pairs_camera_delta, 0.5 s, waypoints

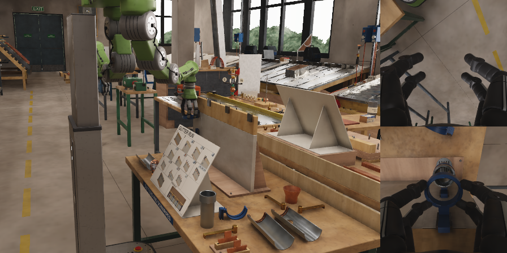R -5 -62 2033, -2 98 21, -39 -20 90, 50, tips 19 -33 146, 18 33 146, -18 28 145, -18 -28 145. L -544 -201 2182, -2 98 22, -97 -7 21, 66, tips 19 41 146, 18 -41 146, -18 -40 147, -18 41 147. Base. Camera 647, 2 -97 -22

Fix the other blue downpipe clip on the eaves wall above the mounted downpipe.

R: position x=+0 y=+4 z=+1 rotation rx=+0.0 ry=+0.1 rz=+0.0 grip=-15 thumb thumb_x=-1 thumb_y=+17 thumb_z=-4 index index_x=+1 index_y=-24 index_z=-7 middle middle_x=+2 middle_y=-19 middle_z=-6 ring ring_x=+2 ring_y=+18 ring_z=-5 | L: position x=+0 y=+0 z=+0 grip=-1 thumb thumb_x=+0 thumb_y=+0 thumb_z=+0 index index_x=+0 index_y=-1 index_z=+0 middle middle_x=+0 middle_y=+0 middle_z=+0 ring ring_x=+0 ring_y=+0 ring_z=+0 | base forward=+0 left=+0 turn_left=+0.0
